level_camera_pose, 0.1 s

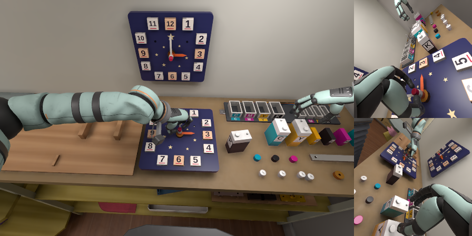R 385 390 302, 0 100 0, -89 0 45, 50, tips 12 8 104, 18 71 105, 3 71 105. L 6 464 310, 2 100 4, -86 4 -51, 11, tips 14 -22 90, 15 -53 92, 6 -38 53. Base. Head 3 44. Camera 542, -1 79 61, 100 1 0
R596597326500600500411500545050t500500500i500500500m500500500 L501616327502600504414504449011t500500500i500500500m500500500 B500500500 E500500

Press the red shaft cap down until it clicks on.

Ri500499500 L501616327502600504414504449010t500499501i499499499m500501507
